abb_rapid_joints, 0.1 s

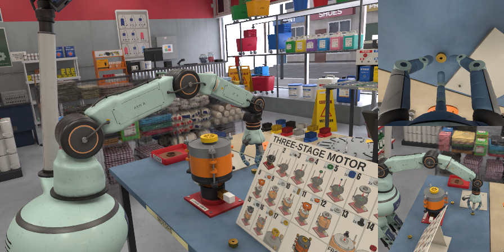R joints 0 60 49 0 63 -86, 659 1 852, 0 0 -100, 7 100 0, 38, tips 0 -27 147, 23 14 147, -23 14 147. Torso joints 273. Base. Camera -186 -898 1327, 50 83 -24, 85 -53 -8
MoveAbsJ [-0.1,59.6,49.4,0.0,63.2,-86.0], vmax, fine, tool0;
g_MoveTo 37.6;
Set_thumb [0.0,-26.5,146.6];
Set_index [23.2,13.6,147.0];
Set_middle [-23.4,13.6,146.5];
Set_torso [273.4];
Set_base [0.0,0.0,0.0];

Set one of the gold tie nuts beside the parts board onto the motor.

MoveAbsJ [-0.1,61.0,49.2,0.0,62.0,-86.0], vmax, fine, tool0;
Set_thumb [0.0,-26.8,146.7];
Set_index [23.6,13.7,147.1];
Set_middle [-23.4,13.7,147.2];
Set_base [0.0,0.1,0.0];
